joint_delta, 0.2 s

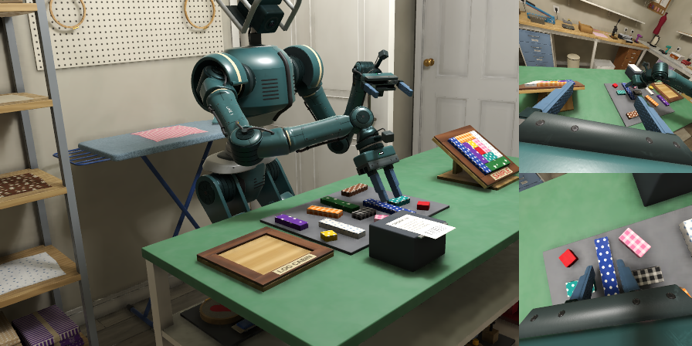R joints 59 31 -61 89 -143 86 62, 598 -185 54, 48 -12 -87, -24 -97 0, 41. L joints 14 20 11 144 -125 83 -2, 429 178 260, 78 -56 -28, -58 -82 5, 110. Torso joints 390. Base. Camera 1146 -1352 481, -62 74 -27, 78 63 -5

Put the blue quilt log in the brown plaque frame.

R497495498487502494496500 B500500500
